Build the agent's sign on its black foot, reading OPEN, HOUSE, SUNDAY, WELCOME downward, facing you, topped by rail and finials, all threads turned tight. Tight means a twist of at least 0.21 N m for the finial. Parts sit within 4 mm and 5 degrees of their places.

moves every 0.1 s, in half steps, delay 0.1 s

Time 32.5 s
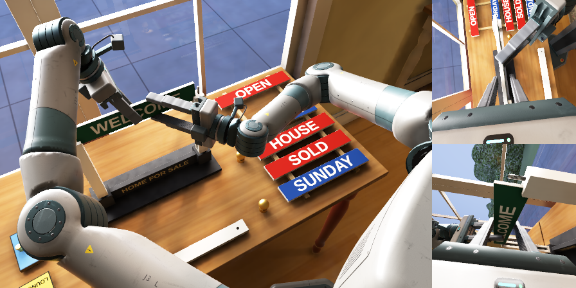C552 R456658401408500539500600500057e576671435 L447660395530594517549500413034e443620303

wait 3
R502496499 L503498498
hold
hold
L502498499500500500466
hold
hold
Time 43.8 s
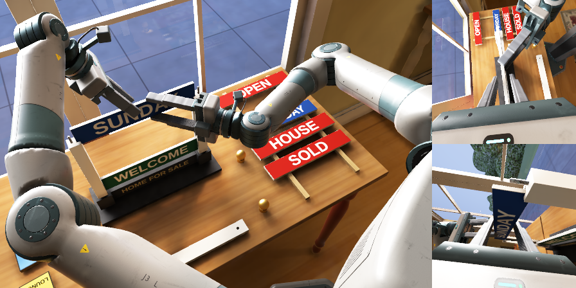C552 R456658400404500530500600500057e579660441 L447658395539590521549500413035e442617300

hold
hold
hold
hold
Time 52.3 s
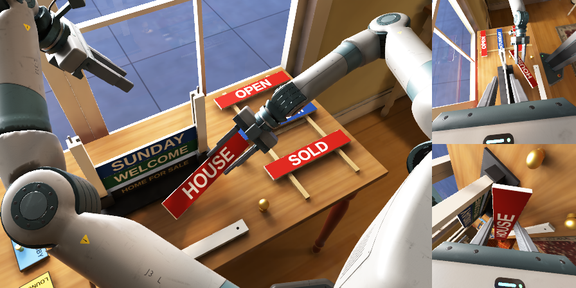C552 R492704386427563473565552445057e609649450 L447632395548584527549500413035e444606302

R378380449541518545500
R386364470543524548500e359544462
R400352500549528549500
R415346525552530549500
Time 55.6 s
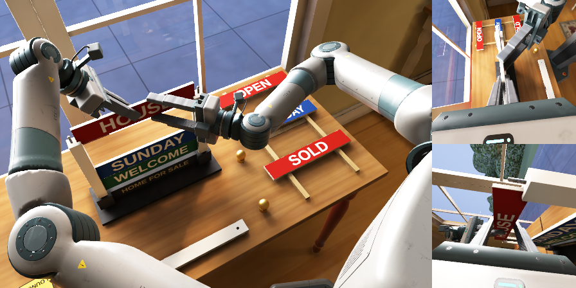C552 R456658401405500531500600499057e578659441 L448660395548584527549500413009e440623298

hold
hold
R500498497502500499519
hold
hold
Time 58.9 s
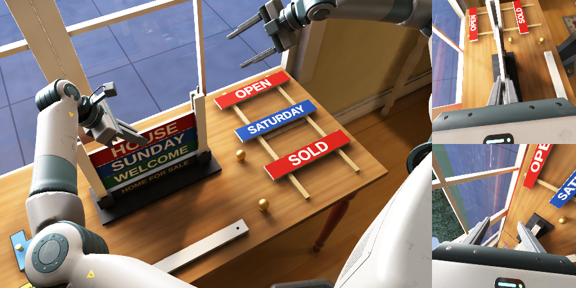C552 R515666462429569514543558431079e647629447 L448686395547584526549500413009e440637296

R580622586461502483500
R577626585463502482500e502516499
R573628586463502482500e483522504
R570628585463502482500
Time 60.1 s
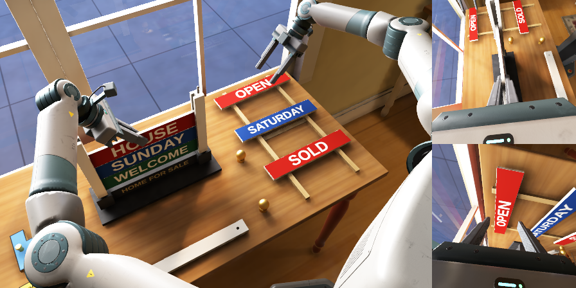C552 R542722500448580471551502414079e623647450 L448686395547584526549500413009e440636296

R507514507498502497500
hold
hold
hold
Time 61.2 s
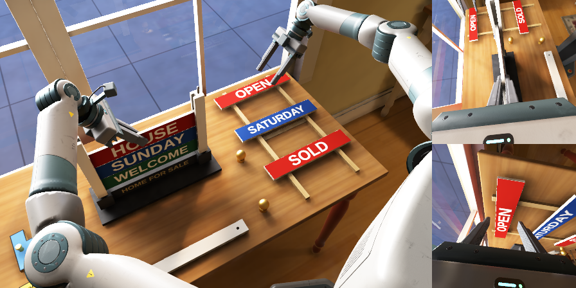C552 R543724501449581471550500413079e621649450 L448686395547584526549500413009e440636296

hold
R497510495 L500498497502500499526
R491524491
R488540489
R485548489e457526498 L500492497
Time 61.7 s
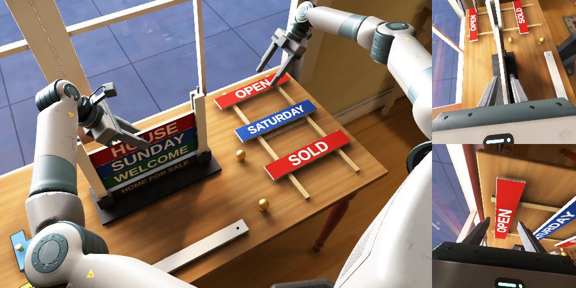C552 R542727500449581471550500413079e619650449 L448686395547584526549500413035e440637296

R486548490 L502470496
R489542491 L502440496
R494526492500500500500 L502400496500500497500
R497512492500500500460 L502368496502500496500
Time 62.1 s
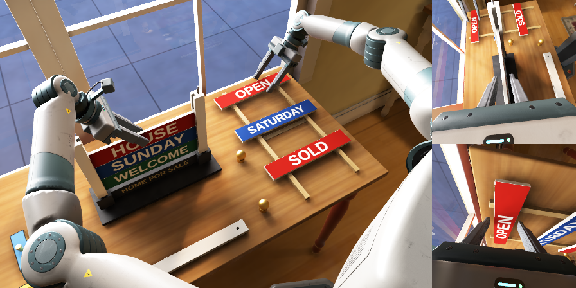C552 R539735499449581470550500413074e615654449 L448676395548584526549500413035e440633296

R499502496500500500460 L500344497503500493500
R499498496500500500460 L502332496504500492500
R499498496500500500490 L504328495504500492500
R499494496502500499490 L503332493506500491500
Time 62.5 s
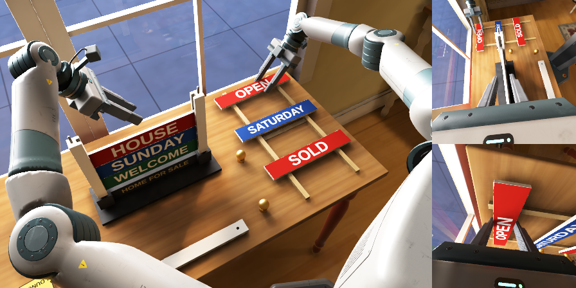C552 R539735499449581470550500413057e614654449 L448650395551581528549499413035e440620298

R499470496502500499490 L501356494
R494440495 L501386494505500494500
R477404492504500495500 L504428495502500496500
R456380487506500491500
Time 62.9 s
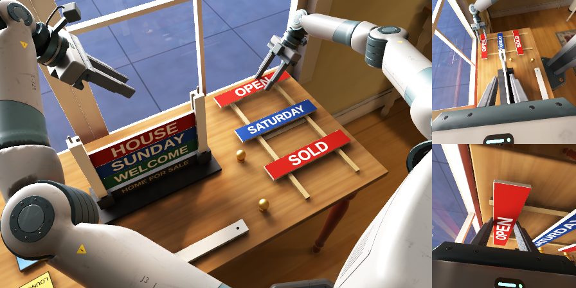C552 R538728499450582471550500413057e618650449 L448634395553579530549500413035e443610300

R433368481510500486500e485428513 L501484494
R416362478513502484500e466420514
R407360475515502482500
R404360472516502481500
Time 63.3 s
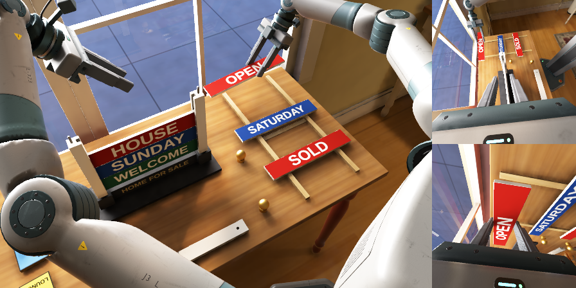C552 R526708497457587477549501413057e615638452 L448632395554579530549499413035e443609301

R405364466519500482500
R405366459521500481500
R402368451523498481500e410420497 Le505500511
R403370446523498481500e401416491
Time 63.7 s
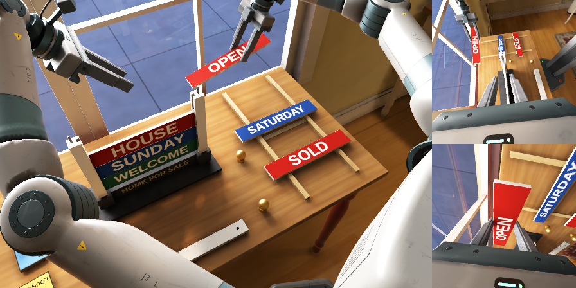C552 R511687491467593486550505413057e605626452 L448632395554579530549499413035e443609301

R405374435525496483500
R407378426527494483500
R410386414528492485500
R412394403531488488500
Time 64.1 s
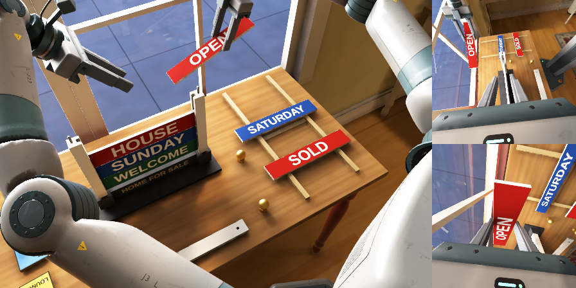C552 R496668481476597499553512416057e591613450 L448632395554579530549499413035e443609301

R415406389531486493500e422436472
R418416377533482499500e434438473
R422430364535480507500e450450477
R426442356538476515500e463456479
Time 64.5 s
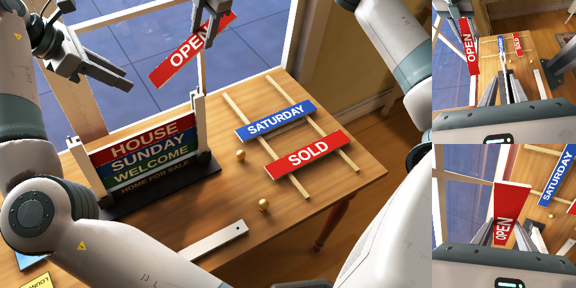C552 R481653460477596518561529426057e582603446 L448632395554579530549499413035e443608301

R434458351539474524500
R438470346540472533500
R445482348543470543500
R450488352543470551500 L503498498
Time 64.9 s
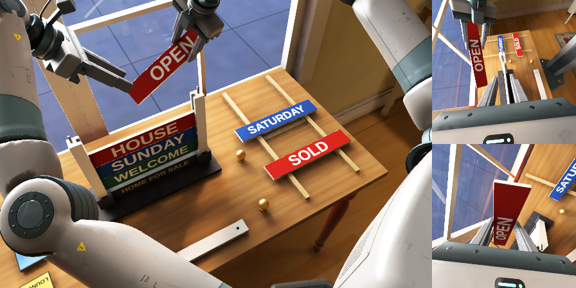C552 R472649440460586533563552442057e579599444 L447632395554579530549499413035e443609301

R456494360542472556500
R461496368540472560500
R465496378541474562500
R467494384539476563500e452568494
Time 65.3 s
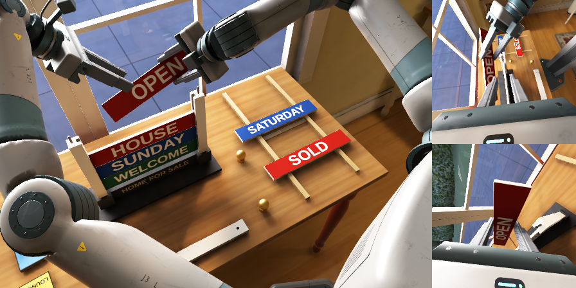C552 R465649419432559543549580467057e577605444 L448632395554579530549499413035e443609301

R469490393539480566500
R470486401537484567500
R475484412535486564500
R478484427530488557500e440588476
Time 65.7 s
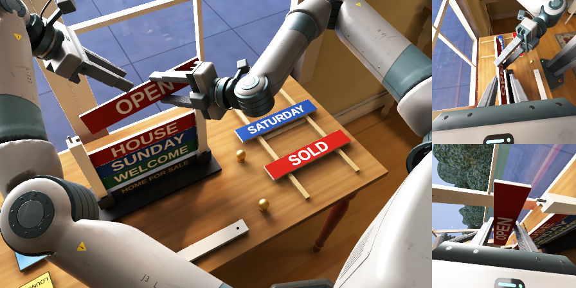C552 R460648403412519544516598491057e567618442 L447632395554579530549499413035e443609301

R477488460523492543500
R477494492515496528500
R481496508509498516500
hold
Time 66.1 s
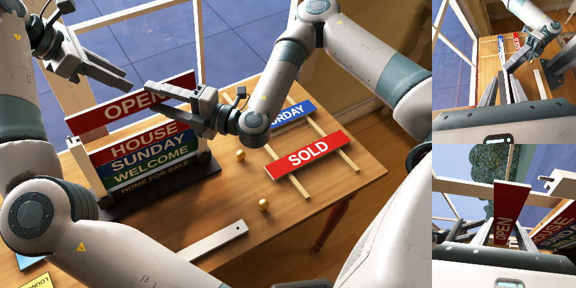C552 R456647400409501542501600499057e562627440 L447632395554579530549499413035e443609301

hold
hold
hold
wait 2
R503498500
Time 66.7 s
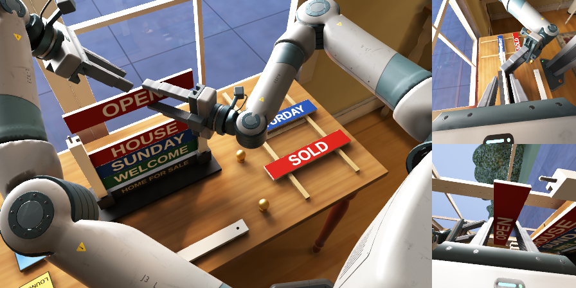C552 R456647401409500542500600500057e563627441 L447632395554579530549499413035e443609301

hold
hold
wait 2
R504516499 L503524498
R504532499 L503550498
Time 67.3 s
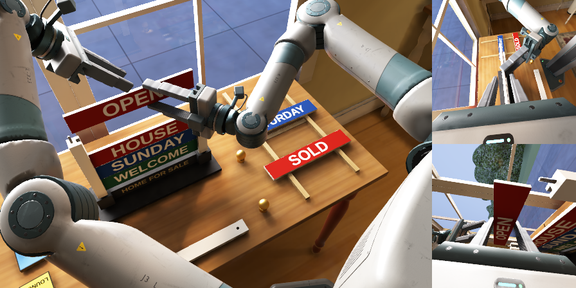C552 R456647401409500542500600500057e563627441 L448632395554579530549500413035e443609301

R504544499e500528500 L503576500
R502542499 L503586500
R502540499 L503590500
R502536499 L503588498
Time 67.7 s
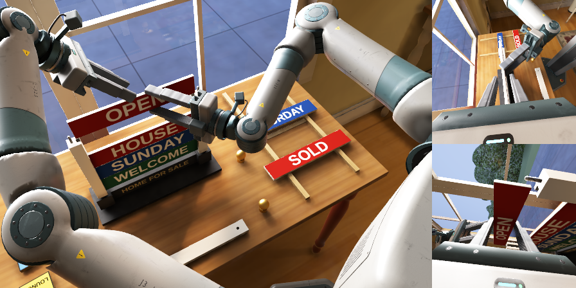C552 R456654401409500542500600500057e563632440 L448644395554579530549499413035e441617299

R503526498 L503582498
L503574498
L503550498
Le500512503
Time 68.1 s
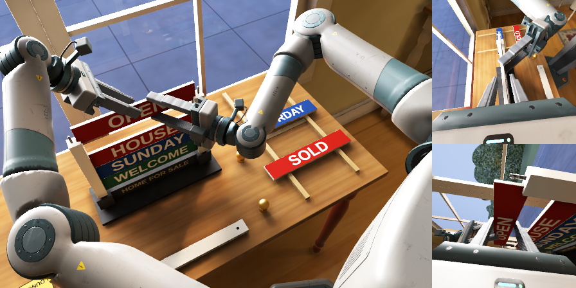C552 R456658401409500542500600500057e563635440 L448657395554579530549499413035e440625297

hold
hold
hold
hold
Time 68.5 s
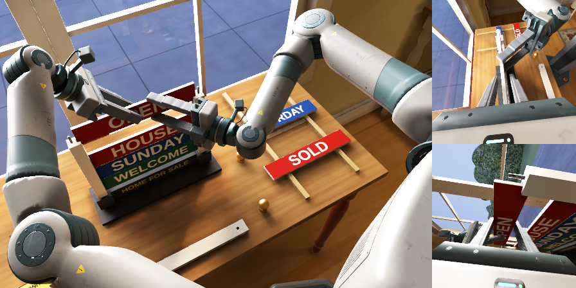C552 R456658401409500542500600500057e563635440 L448659395554579530549500413035e440625296

L503498498500500500466
hold
hold
hold
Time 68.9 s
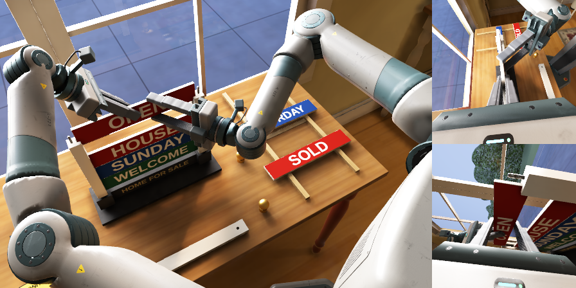C552 R456658401409500542500600500057e563634440 L448659395554579530549500413009e440625296

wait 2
R502498499501500502519
hold
R502498499
R502498499500500500500
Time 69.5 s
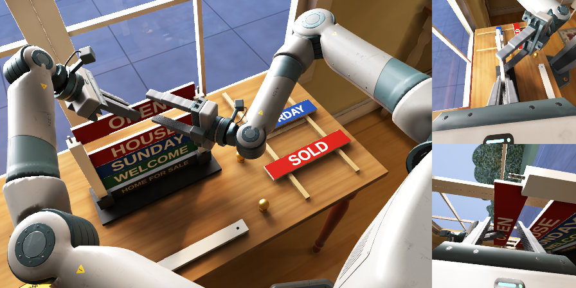C552 R456658401409500542500600500076e563635440 L448659395554579530549499413009e440625296

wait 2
R505496494
R521496481
R539496465498502497500
R552496456492506486500e481492491
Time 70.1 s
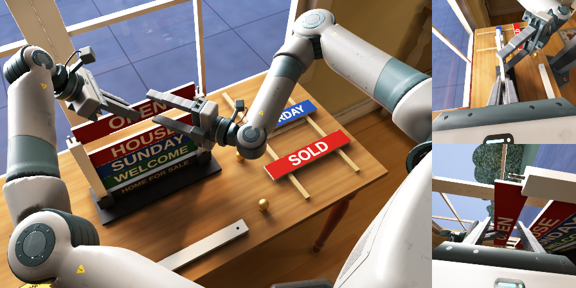C552 R458658399409500542500600500076e563635440 L448660395554579530549499413009e440625296

R555492457488510472500 L500500497
R550488467483512455500 L500514497
R547484477481512442500 L500532497
R551482482478506434500 L502548499
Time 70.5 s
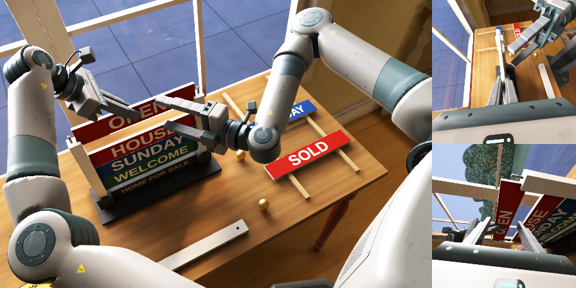C552 R465657394413517546516598493076e559628438 L448661395554579530549499413009e439626296

R558478479476498431500e515398504 L502552499
R570478475473490431500e537396511 L503548498
R580476471472484432500 L503538498
R592478467470480433500 L503524498
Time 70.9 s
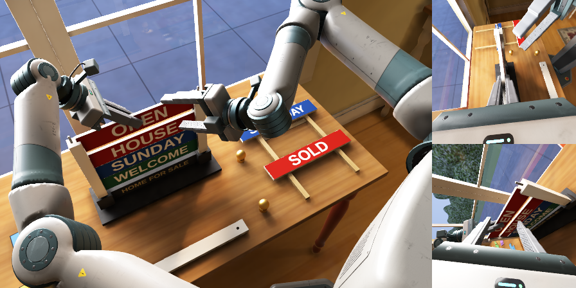C552 R474654392426553541550585482076e562612440 L448669395554579530549499413009e439631295

R602478468470474433500 L502510499500500500526
R615482468468468434500
R627486472468462437500
R641500482471454442500
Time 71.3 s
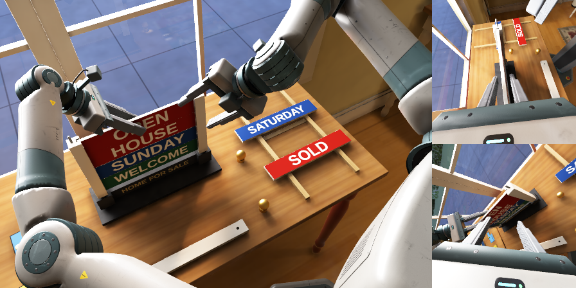C552 R490651387446581522579558480076e575602443 L448671395554579530549499413035e439632296

R650520495475446444500 L503494498
R648550516483440451500 L503470498
R639576537489436456500 L503442498
R615604556495436465500 L502406496500502500500
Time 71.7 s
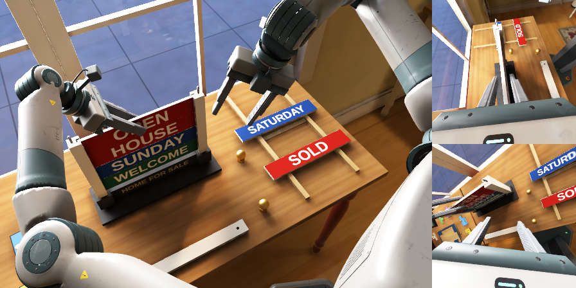C552 R512655387469595499595531500076e592608449 L448669395554579530549499413035e439630296

R593620569501438470500 L505384489500504500536
R570630578504442475500 L515372470501512502500
R554634584508446480500e556570507 L527386444501518502500
R536636587510452483500 L532452421503516500500
